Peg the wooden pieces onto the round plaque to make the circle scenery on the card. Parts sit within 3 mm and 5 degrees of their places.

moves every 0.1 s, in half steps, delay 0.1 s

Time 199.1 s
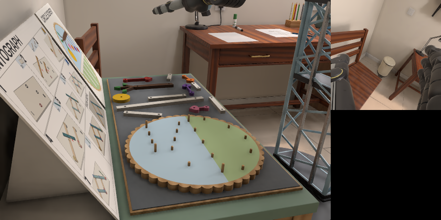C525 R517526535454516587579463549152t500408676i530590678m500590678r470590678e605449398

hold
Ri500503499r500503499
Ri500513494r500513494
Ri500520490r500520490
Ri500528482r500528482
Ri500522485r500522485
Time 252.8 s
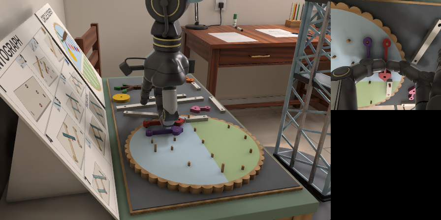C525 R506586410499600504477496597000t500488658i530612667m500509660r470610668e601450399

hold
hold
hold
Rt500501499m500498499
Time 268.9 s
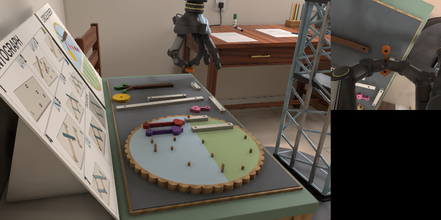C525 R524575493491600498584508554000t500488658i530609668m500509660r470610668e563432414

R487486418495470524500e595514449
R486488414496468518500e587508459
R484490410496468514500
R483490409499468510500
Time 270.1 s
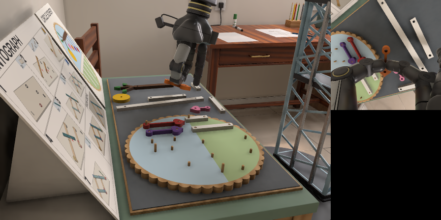C525 R514571435476596483526523594000t500488658i530609668m500509660r470610668e605432397

R483504409506468503500
R482506409511470499500e519504496
R483506411517470493500e504504500
R483510416520470487500e498518501
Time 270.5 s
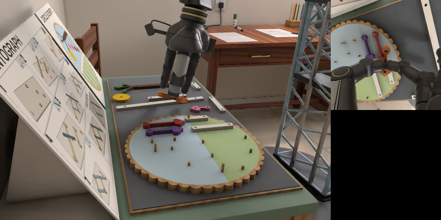C525 R511572416480597484503517599000t500488658i530609668m500509660r470610668e610434396

R482512418523472483500e490532503
R483518425524474482500
R484518426523476483500
R490524449517482486500
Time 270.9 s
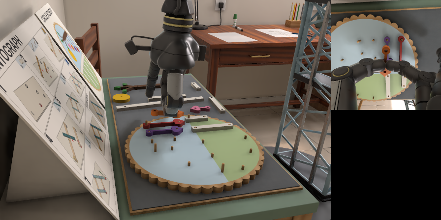C525 R508575399494600498483501599000t500488658i530609668m500509660r470610668e608439396

R493524467508490493500
R497518486
R500508496
hold
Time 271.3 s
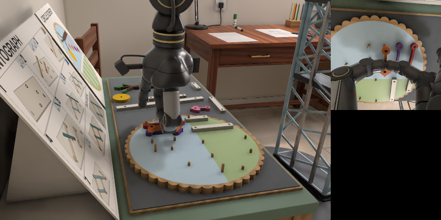C525 R507579392498600504477496597000t500488658i530609668m500509660r470610668e604446398

hold
hold
R502500499
R503502498501500497500
R503504498
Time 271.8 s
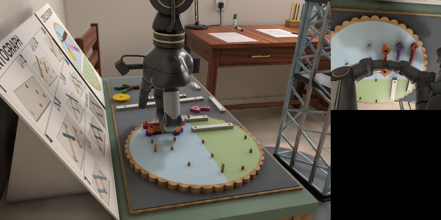C525 R507579392498600504477496597000t500488658i530609668m500509660r470610668e604446398

R500508500
R500512500
R500512500
R500510500
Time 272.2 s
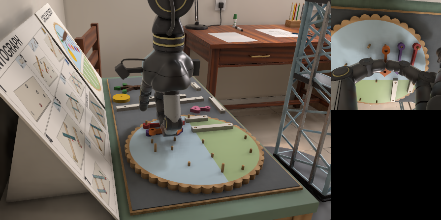C525 R507581392499600504477496597000t500488658i530609668m500509660r470610668e603448398

R498510501
R498512501
R500512500
R501510502
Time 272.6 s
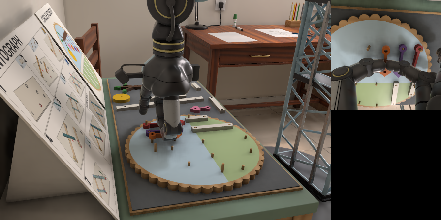C525 R507584392499600504477496597000t500488658i530609668m500509660r470610668e602449399

R501510502
R499510503
hold
R500502500
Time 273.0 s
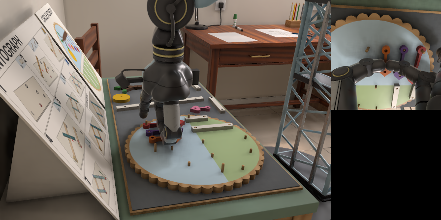C525 R507586392499600504477496597000t500488658i530609668m500509660r470610668e602451399

hold
hold
Rt500502499
Rt500501500m500499500
Rt500499500m500501500
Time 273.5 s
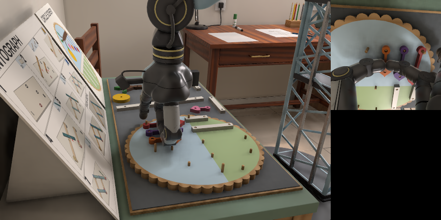C525 R507586392499600504477496597000t500488658i530609668m500509660r470610668e602451399

Rt500498500i500504497m500503500r500504497
Rt500496500i500510493m500505500r500509494
Rt500497500i500511492m500504500r500511492
Ri500509493r500510493
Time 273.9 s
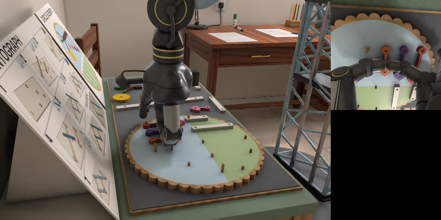C525 R507586392499600504477496597002t500486658i530612666m500511660r470613666e602451399

Ri500507495r500507495
Ri500505496
R501486502
R503468505498500501500m500499500r500501498
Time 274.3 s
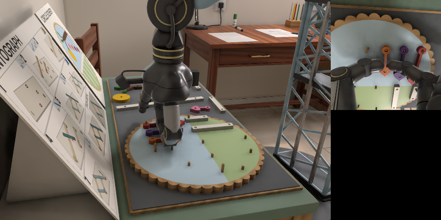C525 R507586392499600504477496597006t500484658i530624657m500514660r470623658e602451399

R510454517489498509500i500503497e529452486
R518448531477498517500i500503497r500503497e543432483
R525450541473500522500r500505496e549432484
R526462547476502523500e535434489
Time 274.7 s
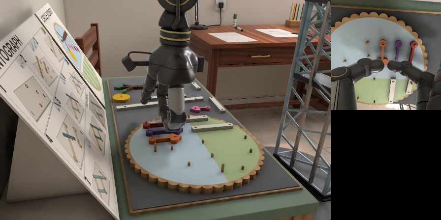C525 R509578395493600495476503597005t500484658i530621660m500513660r470620661e607441397

R525474550478500522500i500503497e529454491
R531476563484500516500t500501500r500501499
R544474583i500503497
R549482596501502502500i500503497
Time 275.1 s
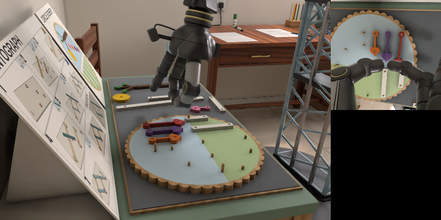C525 R515571406479595479475515596005t500484658i530619662m500513660r470625657e615431395

R551496600504502500500i500503497
R548510595513502490500i500503497
R542520584523502480500i500503497
R533530568528502473500
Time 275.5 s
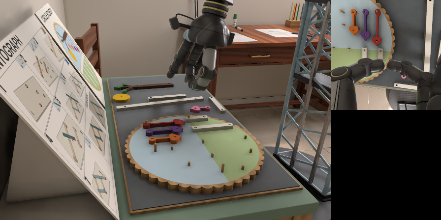C525 R525569427479596483476512596004t500485658i530617664m500513660r470625657e620432394

R527542556531502469500i500505496e451508507
R517544539526500476500
R507540521516500487500
R504526507i500505496
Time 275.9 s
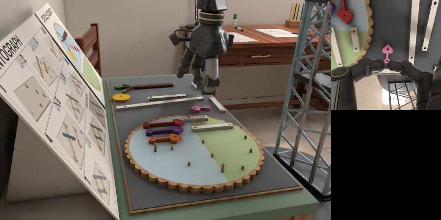C525 R532577440497600502478497598004t500485658i530618663m500513660r470625657e612434395

R502512503i500505496
hold
hold
R503514501
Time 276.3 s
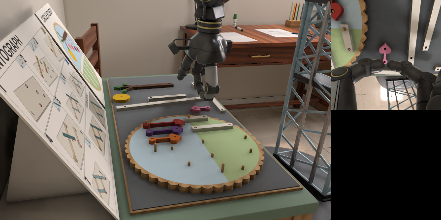C525 R532581441499600505478495597004t500485658i530623658m500513660r470625657e610437396

R504528500500498500500
R503532501
R501528502
R501524502
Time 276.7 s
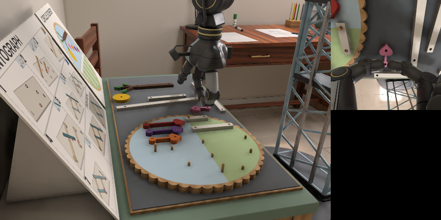C525 R533585441499600505477495597004t500485658i530625657m500513660r470625657e610440396

R502518499
R502512499
R501506502
hold
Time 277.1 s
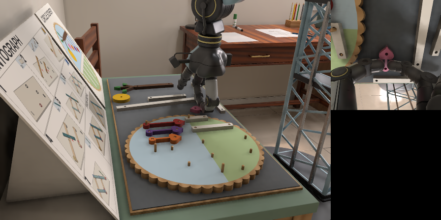C525 R533589441499600505477495597004t500485658i530625657m500513660r470625657e609443397

hold
R500500500t500502500m500498500
Rt500505500m500495500
Rm500495500
Rt500504500m500495500
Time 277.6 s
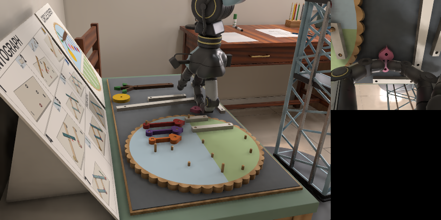C525 R533590441499600505477495597001t500487658i530625657m500511660r470625657e609443397

Rt500500499i500499501m500497498r500498501
R500498500t500501498i500495504r500495504
R500494500t500502498i500493506m500495497r500493506
R500486500i500493506m500496498r500493505
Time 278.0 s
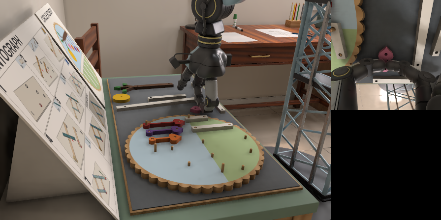C525 R533590441499600505477495597000t500488658i530624658m500509660r470623659e609443397

R501478502i500492506r500493506
R500474500r500492506
R500474500
R500484500i500496503
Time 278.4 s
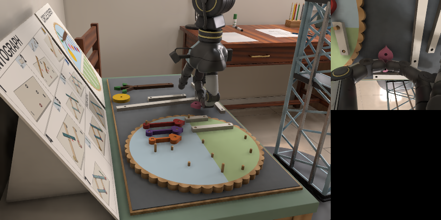C525 R533585441499600505477495597000t500488658i530614665m500509660r470615665e610440396

hold
hold
R496484497e506494499
R496468493498504501500
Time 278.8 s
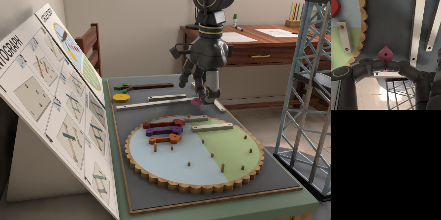C525 R533583441499600505477495597000t500488658i530611668m500509660r470611668e610438396

R494460485492520507500
R490462478485536511500
R487466473482546512500
R486472471480552513500
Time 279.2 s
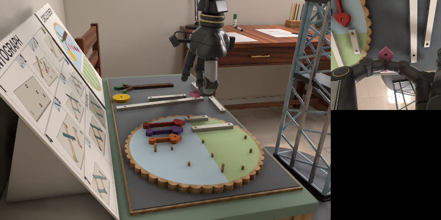C525 R532576438495600500491500600000t500488658i530610668m500509660r470611668e611431396

R487478468477554513500
R486482467475554509500r500498501
R486484467475552505500e487470505
R485488465476554502500e479464507
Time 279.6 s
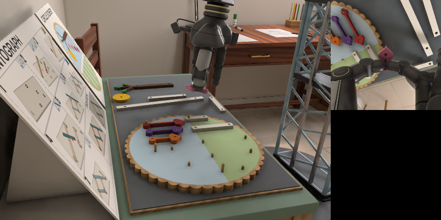C525 R529571431484598488530517594000t500488658i530610668m500509660r470610668e608421396

R485490465478554498500e467458511
R481488462481554495500
R482492464484556493500
R481492462485556490500
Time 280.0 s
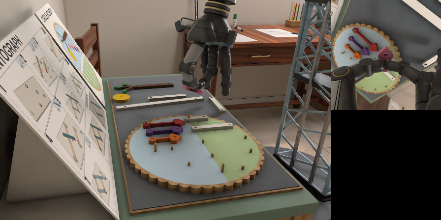C525 R525569423479596480564529571000t500488658i530610668m500509660r470609669e602413399

R484494463484556488500
R481496462484554488500
R482498464484554488500
R483498461484554488500
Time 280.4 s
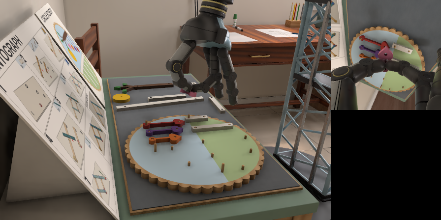C525 R521567414477595478589529535000t500488658i530610668m500509660r470609669e590402404

R484500463486556487500
R481500462485556485500
R481500462483554486500
R482502464485554485500
